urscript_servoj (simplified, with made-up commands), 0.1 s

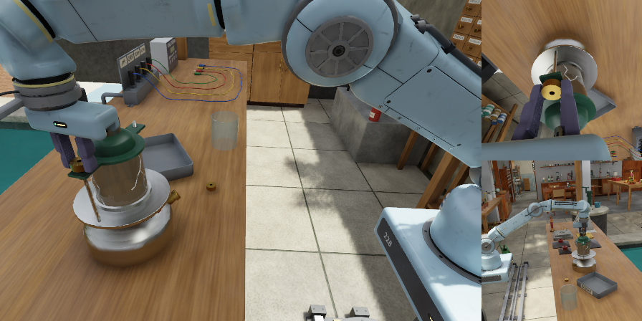R joints -9 57 -23 42 -12 99 65, 745 18 234, 1 0 -100, 98 -21 1, 23. Torso joints 577. Base. Camera 504 343 460, -1 -84 -55, -100 -2 5
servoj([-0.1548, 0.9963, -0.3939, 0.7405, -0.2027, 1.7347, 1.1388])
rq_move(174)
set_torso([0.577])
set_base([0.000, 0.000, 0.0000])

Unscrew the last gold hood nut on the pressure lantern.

servoj([-0.1336, 0.9848, -0.2945, 0.7444, -0.2859, 1.7188, 0.7097])
rq_move(205)
set_base([0.000, 0.000, -0.0001])
